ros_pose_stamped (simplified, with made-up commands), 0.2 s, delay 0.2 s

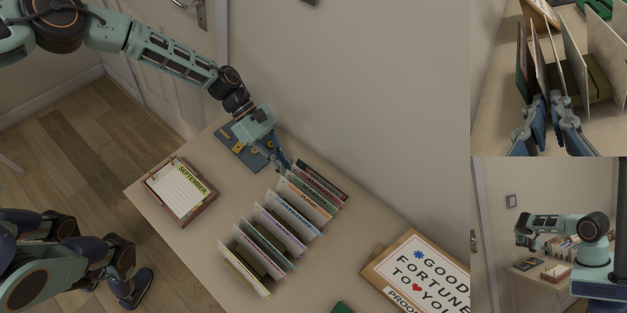R 412 -606 66, -36 -78 -50, -91 41 3, 8. Base. Camera 56 -579 676, 49 17 -86, 35 -94 2
pose: {position: {x: 0.4117, y: -0.6061, z: 0.0656}, orientation: {x: 0.478, y: -0.723, z: 0.261, w: 0.425}}
gripper: {position: 0.0080}
base: {forward: 0.0000, left: 0.0000, turn_left: 0.000}

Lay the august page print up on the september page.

pose: {position: {x: 0.4114, y: -0.6064, z: 0.0663}, orientation: {x: 0.481, y: -0.722, z: 0.262, w: 0.424}}
gripper: {position: 0.0000}
base: {forward: -0.0001, left: -0.0001, turn_left: 0.000}
